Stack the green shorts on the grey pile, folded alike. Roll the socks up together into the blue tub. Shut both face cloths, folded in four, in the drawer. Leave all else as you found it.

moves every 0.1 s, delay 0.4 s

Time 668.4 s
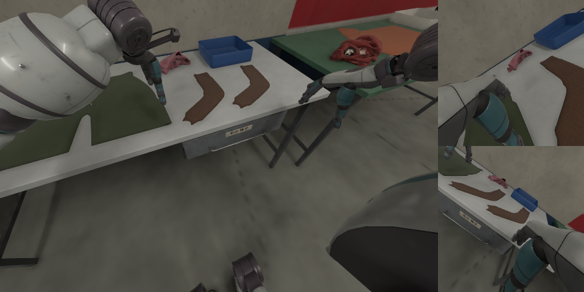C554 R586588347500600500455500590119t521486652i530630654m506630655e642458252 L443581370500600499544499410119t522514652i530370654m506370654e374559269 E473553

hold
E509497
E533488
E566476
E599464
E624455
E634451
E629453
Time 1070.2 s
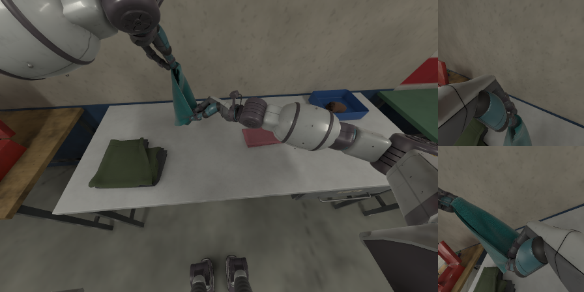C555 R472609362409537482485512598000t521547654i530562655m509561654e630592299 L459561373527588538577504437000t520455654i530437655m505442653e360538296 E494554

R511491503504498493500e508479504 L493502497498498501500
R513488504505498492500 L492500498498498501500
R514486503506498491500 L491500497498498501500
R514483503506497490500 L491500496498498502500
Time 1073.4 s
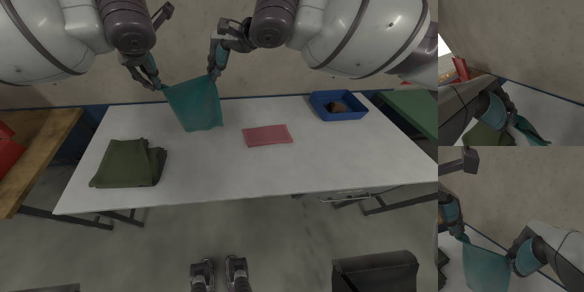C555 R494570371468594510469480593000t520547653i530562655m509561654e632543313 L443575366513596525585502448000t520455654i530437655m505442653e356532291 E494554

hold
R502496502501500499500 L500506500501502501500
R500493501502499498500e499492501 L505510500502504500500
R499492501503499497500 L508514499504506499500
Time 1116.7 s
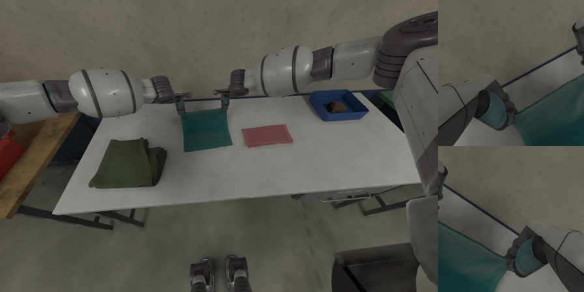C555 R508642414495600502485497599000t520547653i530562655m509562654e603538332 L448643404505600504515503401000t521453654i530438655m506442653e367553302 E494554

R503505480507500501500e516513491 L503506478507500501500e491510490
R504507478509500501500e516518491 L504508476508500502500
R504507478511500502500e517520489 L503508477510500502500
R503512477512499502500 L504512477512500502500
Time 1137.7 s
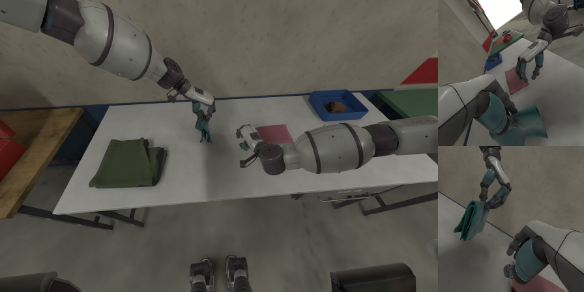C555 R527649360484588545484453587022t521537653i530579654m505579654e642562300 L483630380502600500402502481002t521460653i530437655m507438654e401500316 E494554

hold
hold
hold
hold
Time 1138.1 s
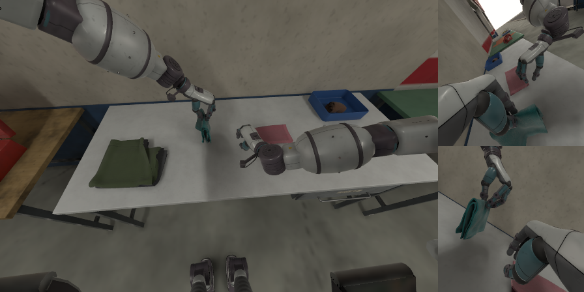C555 R527649360484588545484453587022t521537653i530579654m506579654e642562300 L483629380502600500402502481002t521460653i530437655m507438654e401499316 E494554

hold
hold
hold
hold
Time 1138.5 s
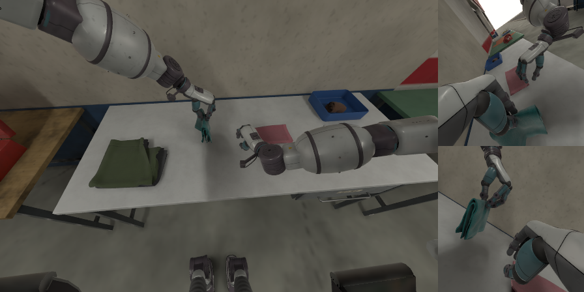C555 R527649360484588545484453587022t521537653i530579654m505579654e642562300 L483629380502600500402502481002t521460653i530437655m507438654e401499316 E494554

B499498498
B497494494
B494489489
B490484484
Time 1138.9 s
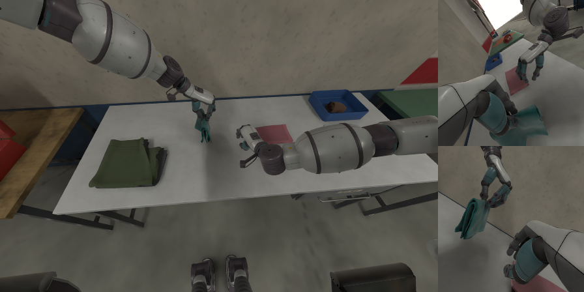C555 R527649360484588545484453587022t521537653i530579654m505579654e642562300 L483629380502600500402502481002t521460653i530437655m507438654e401499316 E494554

B487480480
B485476475
B483472471
B481469468
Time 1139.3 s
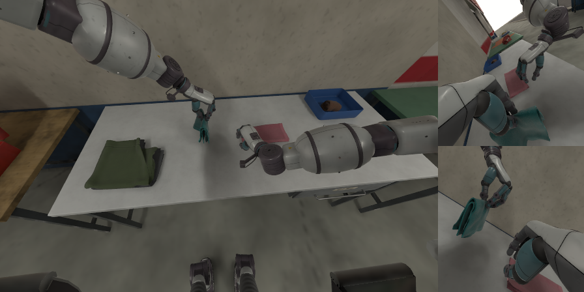C555 R527649360485588544484453587022t521537653i530579654m506579654e642562301 L484629380502600500402502481002t521460653i530437655m507438654e401499315 E494554

B479466466
B478464464
B477464463
B477464463
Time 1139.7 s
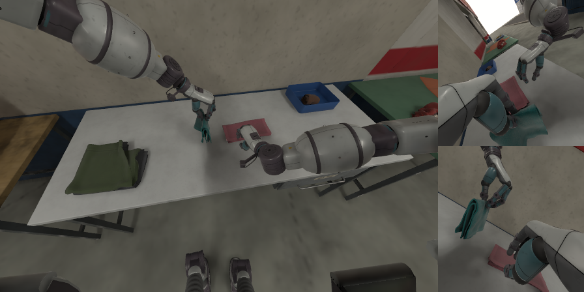C555 R527649360484588545484453587022t521537653i530579654m506579654e640562303 L484629380502600500402502481002t522460653i530437655m507438654e399499315 E494554

B478464463
B479465464
B480467466
B481470469
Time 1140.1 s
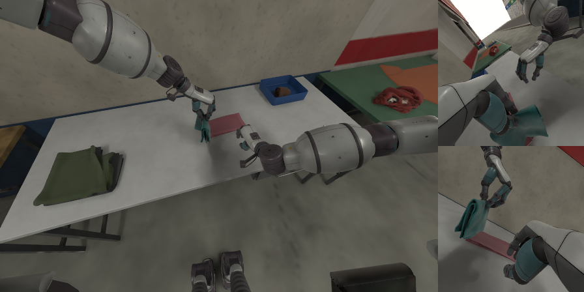C555 R527649360484588545484453587022t521537653i530579654m506579654e638562303 L483629380502600500402502481001t522459653i530437655m507438654e398499315 E494554

B483473472
B485476476
B488480480
B491485485
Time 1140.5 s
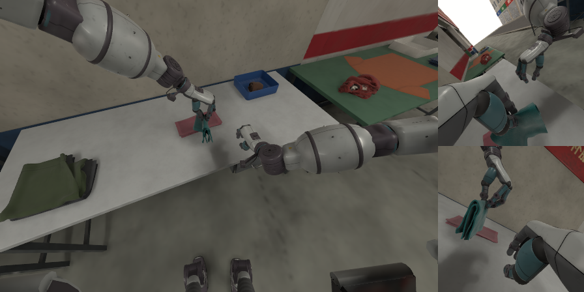C555 R527649360484588545484453587022t521537653i530579654m506579654e639562302 L483629380501600500402501481001t523459653i530437655m507438654e398499315 E494554

B494490490
B497496495
hold
hold
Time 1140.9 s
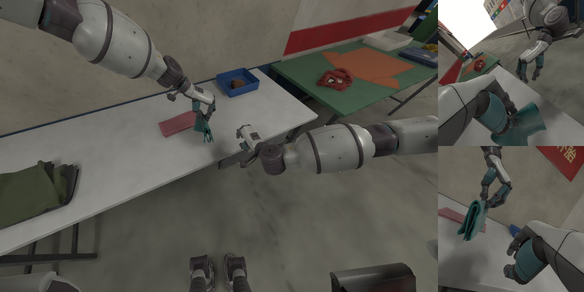C555 R526649360484588545484453587022t521537653i530579654m506579654e640562302 L483628380501600501402501481001t523459653i530437655m507438654e400499316 E494554

hold
hold
hold
hold
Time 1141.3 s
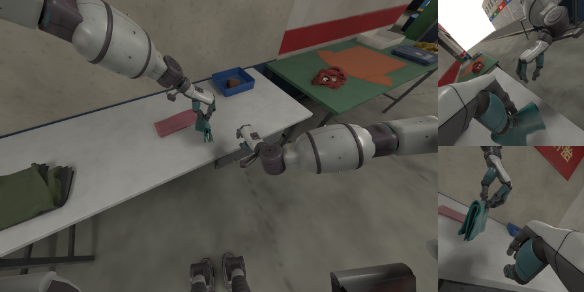C555 R527649360484588545484453587022t521537653i530579654m506579654e642562300 L483628380502600500402502481001t523459653i530437655m507438654e402499316 E494554

hold
hold
hold
hold
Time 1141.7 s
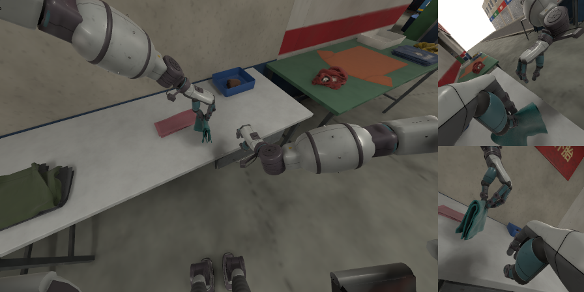C555 R527649360484588545484453587022t521537653i530579654m506579654e642562300 L483629380502600500402502481001t523459653i530437655m507438654e401499316 E494554

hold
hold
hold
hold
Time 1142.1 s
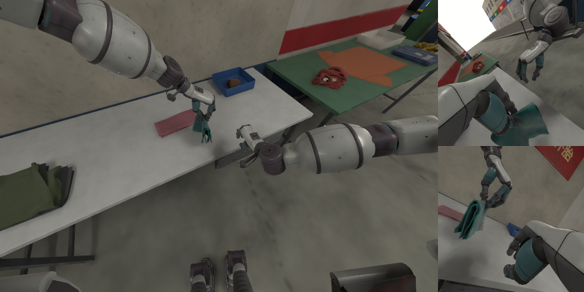C555 R527649360484588545484453587022t521537653i530579654m506579654e642562300 L483629380502600500402502481001t523459653i530437655m507438654e402499316 E494554

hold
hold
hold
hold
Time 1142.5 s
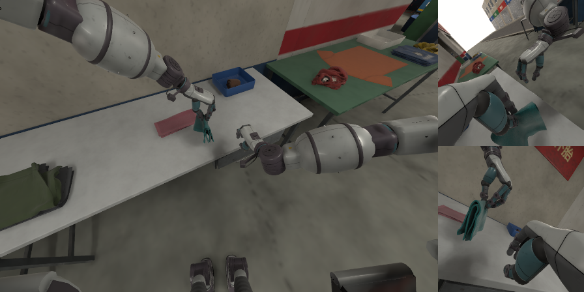C555 R527649360484588545484453587022t521537653i530579654m506579654e642562300 L483629380502600500402502481001t523459653i530437655m507438654e401499316 E494554

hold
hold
R508504498503499500500t500497500i500503500m500503500
R516509496505498501500t500496500i500504500m500504500
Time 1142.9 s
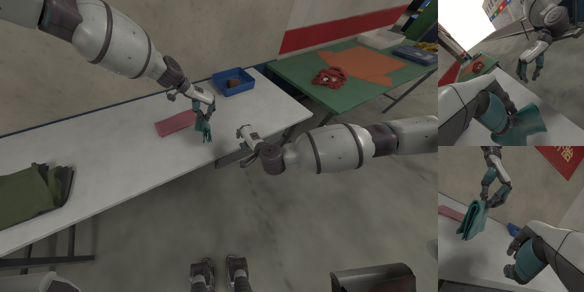C555 R527649360484588545484453587022t521537653i530579654m506579654e642562300 L483629380502600500402502481001t523459653i530437655m507438654e401499316 E494554

R523513494507498501500
R525514494509498501500e514507479
R528518493510497501500e514508478
R529522493511496501500e515515473
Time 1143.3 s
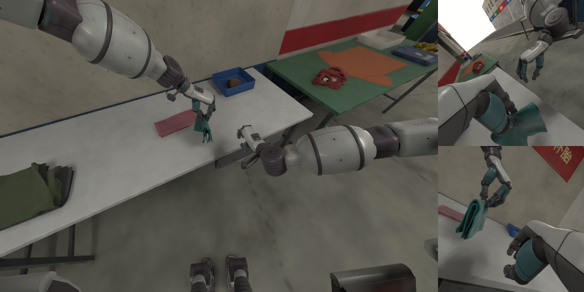C555 R529650359484587547483451585025t521535653i530581654m505581654e643562299 L483629380502600500402502481001t523459653i530437655m507438654e402499315 E494554

R530528494513496501500e513522472
R530530497514496502500
R528534499514495503500
R525538502514495504500
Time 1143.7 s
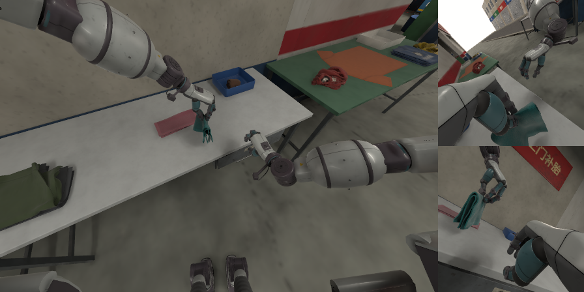C555 R540656357481580557481440577030t521533653i530583654m505583654e649566290 L483628380502600501402502481001t523459653i530437655m507438654e401498316 E494554

R521540504513495504500e486526507
R517540505511494505500e482527511
R515538505510495504500e480528511
R513537503509496504500e480530510
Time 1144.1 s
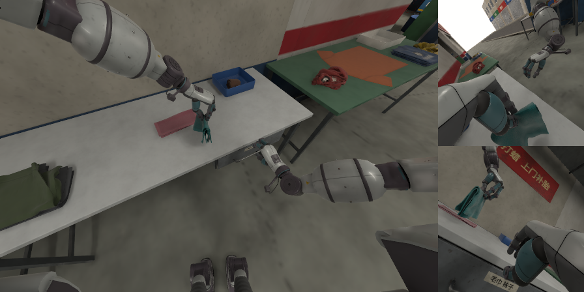C555 R552669357474566571478425562030t521533653i530583654m505583654e652574281 L483628380502600501402502481001t523459653i530437655m507438654e401499316 E494554

R510532503508497503500e480529508
R507529502506497502500e481527506
R505524503505498502500e482523504
R504521501504498502500e483521503
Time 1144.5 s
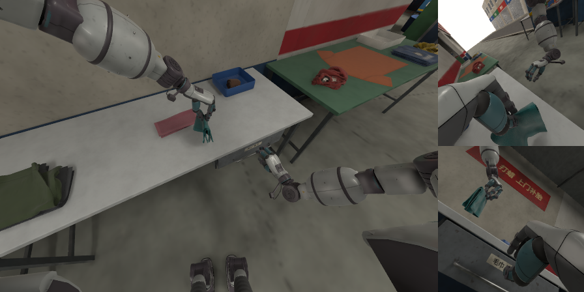C555 R558684359465553577479415549030t521533653i530583654m505583654e646586284 L483629380502600500402502481001t523459653i530437655m507438654e402499316 E494554

R502512501
R501504500501500500500
hold
R500500500
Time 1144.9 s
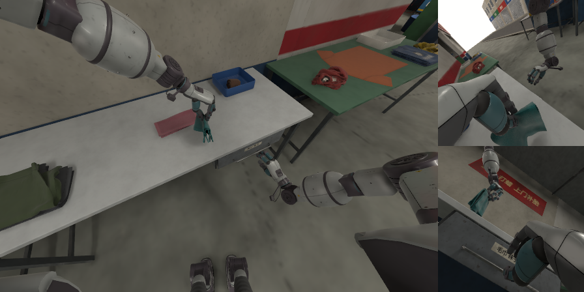C555 R561697360458542580481409538030t521533653i530583654m505583654e637598287 L483629380502600500402502481001t523459653i530437655m507438654e401499316 E494554

hold
hold
hold
hold
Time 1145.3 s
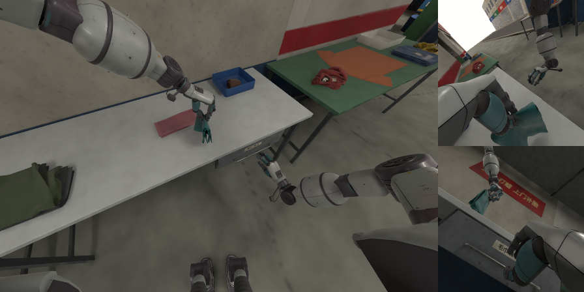C555 R562699360457540581481409536030t521533653i530583654m505583654e634601288 L483629380502600500402502481001t523459653i530437655m507438654e402499316 E494554

hold
hold
hold
hold
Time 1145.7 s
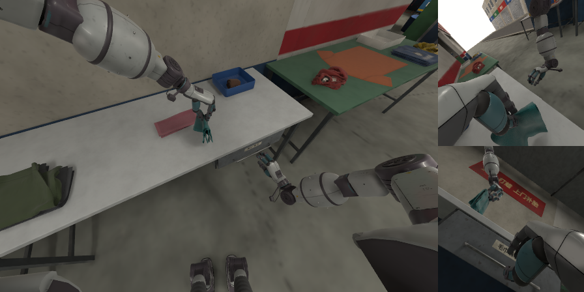C555 R562699360458541581481409536030t521533653i530583654m505583654e634601288 L483629380502600500402502481001t523459653i530437655m507438654e402499316 E494554

hold
hold
hold
hold
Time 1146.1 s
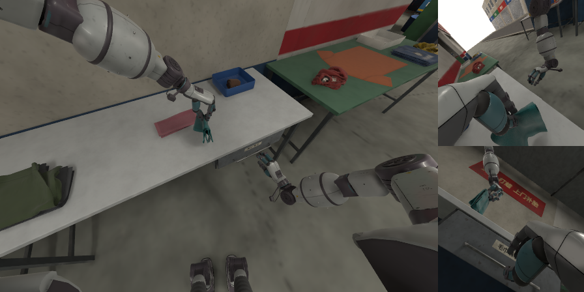C555 R562699360458541581481409536030t521533653i530583654m505583654e634601288 L483629380502600500402502481001t523459653i530437655m507438654e401499316 E494554

hold
hold
hold
R499501503
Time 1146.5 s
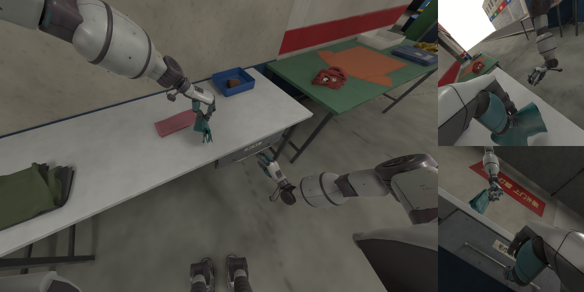C555 R562699360458541581481409536030t521533653i530583654m505583654e634601288 L483629380502600500402502481001t523459653i530437655m507438654e401499316 E494554

R497501507
R495502511
R493503513499501500500
R492504514
R492504515
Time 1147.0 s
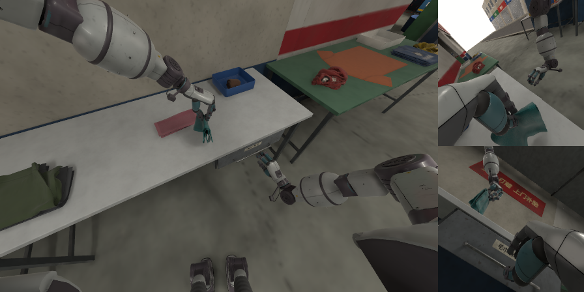C555 R562699361458541581481409536030t521533653i530583654m505583654e634602288 L483629380502600500402502481001t523459653i530437655m507438654e401499316 E494554

R493505514
R493505512
R495505510
R497504507
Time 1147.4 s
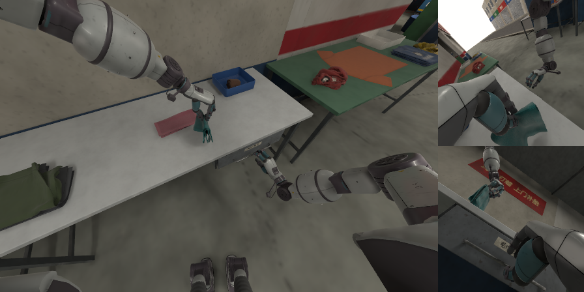C555 R559701367458541581481409537030t521533653i530583654m505583654e631603290 L483629380502600500402502481001t523459653i530437655m507438654e402499316 E494554

R498503504
hold
hold
hold
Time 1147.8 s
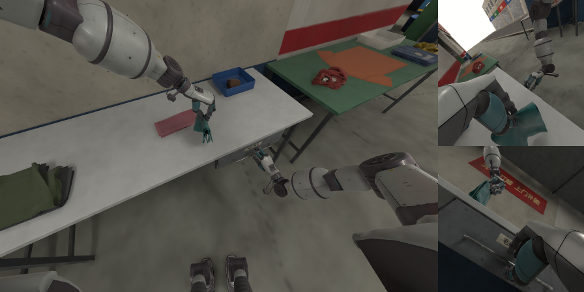C555 R556703372458541581481409537030t521533653i530583654m505583654e628606292 L483629380502600500402502481001t523459653i530437655m507438654e402499316 E494554

hold
Rt500501500i500499500m500498500
Rt500504500i500495500m500495500
hold
Rt500504500i500495500m500495500
Ri500495500m500495500
Rt500503500i500495500m500495500
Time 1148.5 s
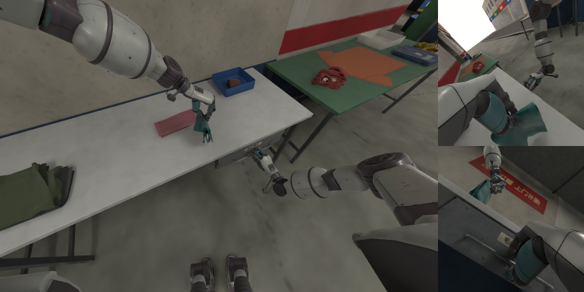C555 R556703373458541581481409537030t521533653i530583654m505583654e627606292 L483629380502600500402502481001t523459653i530437655m507438654e401499316 E494554

Rt500503500i500495500m500495500
Rt500503500i500495500m500495500
Rt500503500i500495500m500495500
Rt500503501i500495500m500495500
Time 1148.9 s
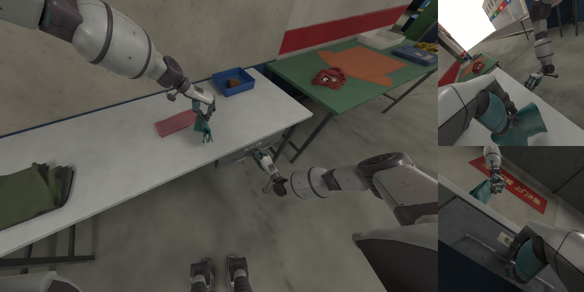C555 R556703373458541581481409537019t521537653i530577655m505576654e627606292 L483629380502600500402502481001t523459653i530437655m507438654e401499316 E494554

Rt500504501m501500500
Rt499500500i500498499m500499499
Rt501513495i500490496m500494497
Rt503526489i499482492m500489495
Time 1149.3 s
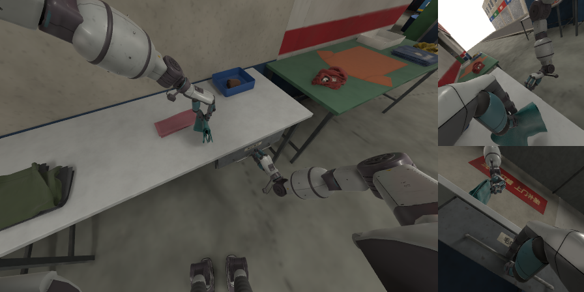C555 R556703373458541581481409537009t521541653i530570655m505570655e627606292 L483629380502600500402502481001t523459653i530437655m507438654e401499316 E494554

Rt505535485i499476489m501487494
Rt504533485
R500501501t505533485i500476489m502487494
R499501502e497500504
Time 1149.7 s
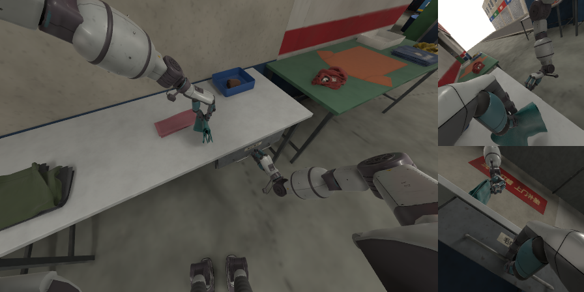C555 R556703373458541581481409537006t521543653i530569655m505569654e627606292 L483629380502600500402502481001t523459653i530437655m507438654e401499316 E494554

R499501503
R498502503
hold
hold
hold
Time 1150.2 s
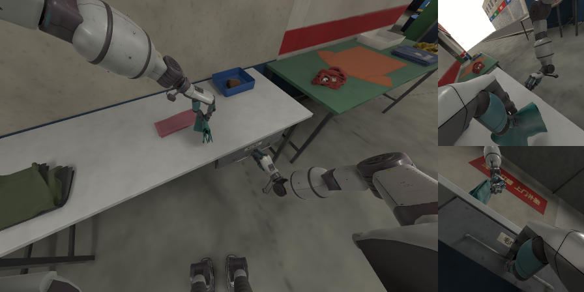C555 R556703373458541581481409537003t521545652i529568654m507568654e626606293 L483629380502600500402502481001t523459653i530437655m507438654e401499316 E494554

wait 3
R498502504
hold
hold
R499502503
R500502501
R500502499
R501502497
R502502495
R503502493
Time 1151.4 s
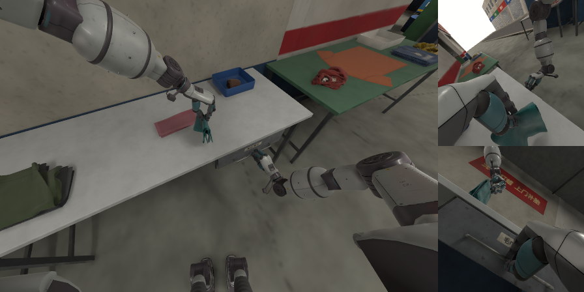C555 R556703373458541581481409537003t522545652i529568654m507568654e626606293 L483629380502600501402502481001t523459653i530437655m507438654e401499316 E494554

R504502492t504527488
R504504493t503518493i500479491
R505504491t504518492
R500501500t504518492i499480491m499492496
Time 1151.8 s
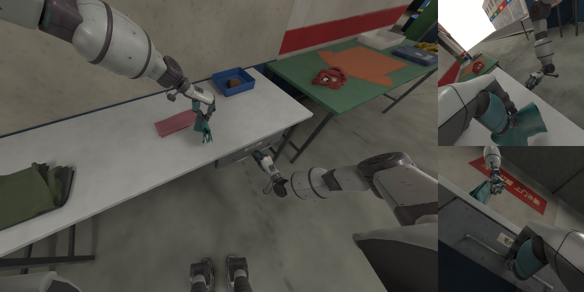C555 R557703371458541581482409536000t522555649i528566654m507567654e627606293 L483629380502600500402502481001t523459653i530437655m507438654e402499316 E494554

R498498504t503520491i496480491m500492497 L500499500
Rm500493497
Rt504522491i497478490m501493497
Rt504523489i500476489m500493496
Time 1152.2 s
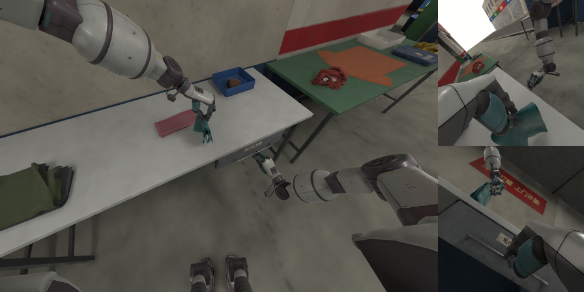C555 R558704368458541581481409537000t522555649i533564654m507562652e628606290 L483629380502600500402502481001t523459653i530437655m507438654e401499315 E494554

Ri499477489
Rt502516492i498482492m500495498
R500500500t502508495i500487494m500498499
Rt500501498i499492497m500501500
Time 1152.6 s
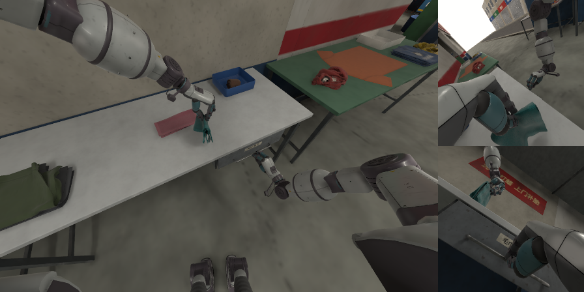C555 R558703369458541581481409537000t521556649i531565655m506560652e628606291 L483629380502600500402502481001t523459653i530437655m507438654e402499316 E494554

Rt499495501i497499500m500503502
Rt499491502i498502501m499504502
hold
Rm500501500
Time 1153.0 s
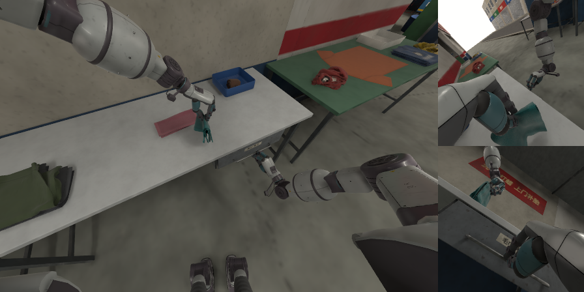C555 R558703369458541581481409537000t521555649i533563654m505560652e628606291 L483629380502600500402502481001t523459653i530437655m507438654e401499316 E494554

Rt501510497i500492497m501497498
Rt503524491i499483492m501492496
Rt500493502i500502501m500502501
Rt500492503i499505502
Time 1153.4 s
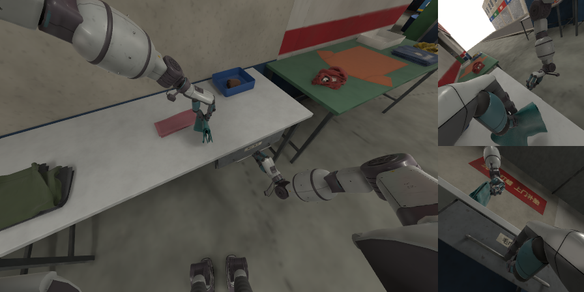C555 R558703369458541581481409537000t520547651i531565655m505564654e628606291 L483629380502600500402502481001t523459653i530437655m507438654e401499316 E494554

Rt500493503i498505502
Rm500501501
Rt500501501i499500500
Rt501499501i499507500m500507500
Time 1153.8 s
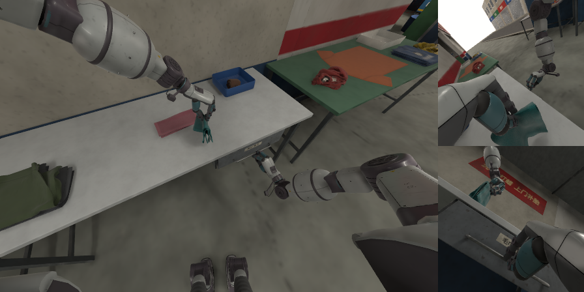C555 R558703369458541581481409537000t520552649i533561654m505561653e628606291 L483629380502600500402502481001t523459653i530437655m507438654e401499316 E494554

R500498500t501495500i499510499m500512500
R500497500501500500500t501492500i500515501m500518501
R500496500t500491500i500511500m501512500
R499497499t500494500i500505499m501505499
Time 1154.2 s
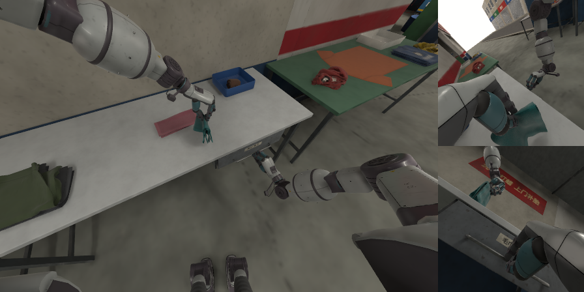C555 R558703369458541581481409537000t520545653i531566656m505565655e628606291 L483629380502600500402502481001t523459653i530437655m507438654e401499316 E494554

hold
Rm500499500
hold
hold
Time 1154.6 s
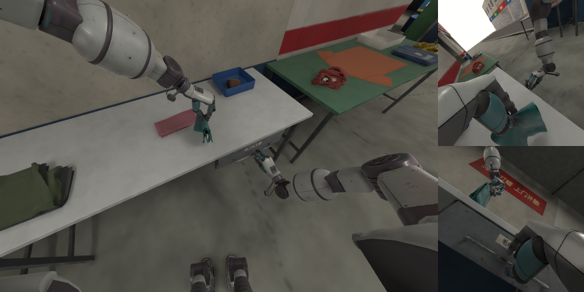C555 R558702369458541581481409536025t521536653i530581655m506582655e629605291 L483629380502600500402502481001t523459653i530437655m507438654e401499316 E494554

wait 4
R500501502
R499502503
R498502504
R497502504
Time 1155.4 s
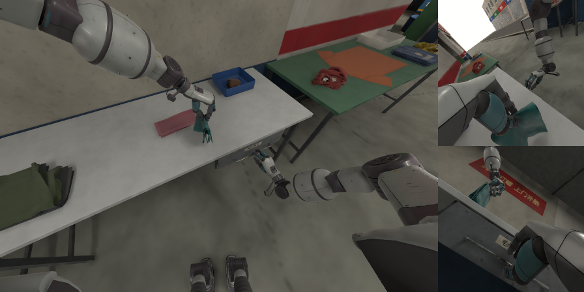C555 R558702369458541581481409536026t521535653i530581654m506581654e629605291 L483629380502600500402502481001t523459653i530437655m507438654e401499316 E494554

R497502504
R498502503
R499502503
R498502504
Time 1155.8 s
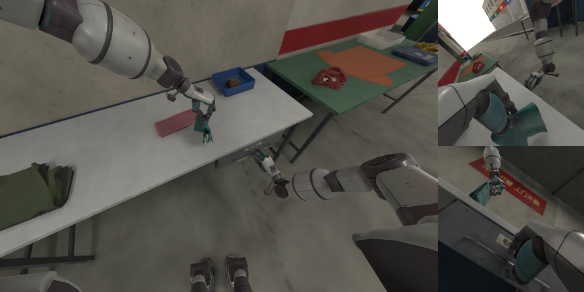C555 R557702370458540581481409536026t521535653i530581654m506581654e628606291 L483629380502600500402502481001t523459653i530437655m507438654e401499316 E494554

R498502504
R498501504
R499501503
R499501502
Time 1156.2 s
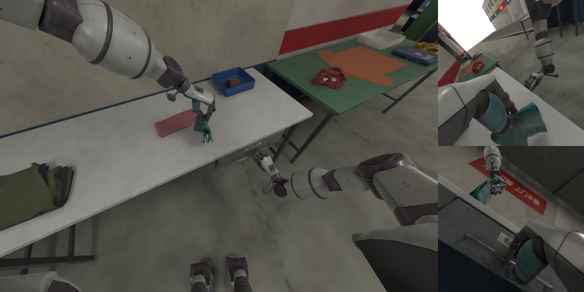C555 R556703372458541581481409536026t521535653i530581654m506581654e627607292 L483629380502600500402502481001t523459653i530437655m507438654e401499316 E494554

R499501502
R498501503
R498501503
R498501502
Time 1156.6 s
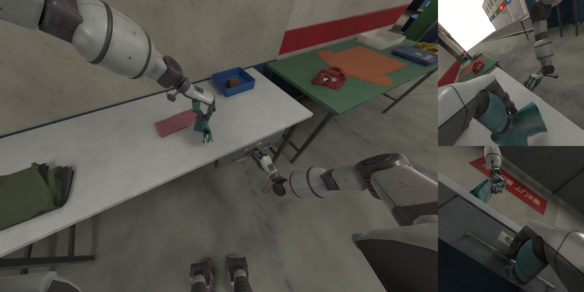C555 R556704373458541581481409536026t521535653i530581654m506581654e626607292 L483629380502600500402502481001t523459653i530437655m507438654e402499316 E494554

R498501502
R500500500i500502501
hold
Ri499502501
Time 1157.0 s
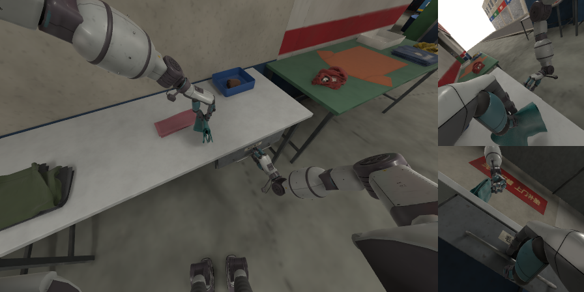C555 R555704374458540581481409536025t521535653i530580654m506581654e625608293 L483629380502600500402502481001t523459653i530437655m507438654e401499316 E494554

hold
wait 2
Ri500500501m500499500
Rt500503500i500496500m500496500
Rt500504501i501494500m500495500
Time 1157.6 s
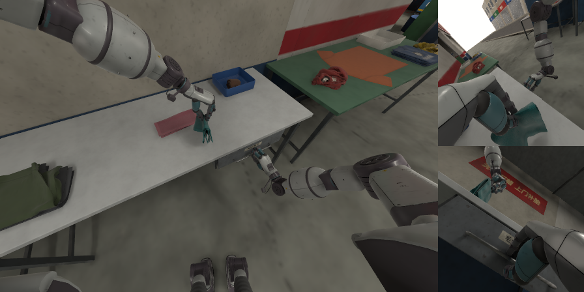C555 R555704374458540581481409536025t521535653i529580655m506581654e625608293 L483629380502600500402502481001t523459653i530437655m507438654e401499316 E494554

Ri501493499m500495500
Rt500504500i500494500m500495500
Rt500506500i500495500m500495500
Rt500506500i500495500m500495500
Rt500505500i500494500m500495500
Rt500506500i500494500m500495500
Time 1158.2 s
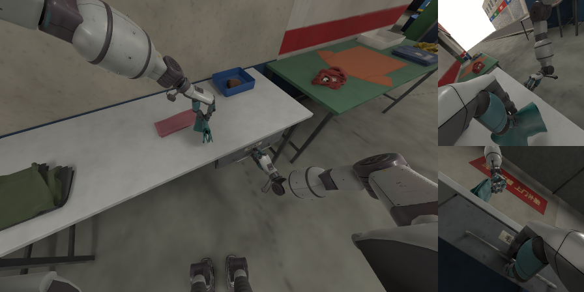C555 R555704374458541581481409536016t521538654i530573654m506575654e625608293 L483629380502600500402502481001t523459653i530437655m507438654e401499316 E494554

Rt500503500i500500499m500495500
Rt501511496i499492496m500497498
Rt503524491i499483493m500494496
Rt505535484i499475489m501489494
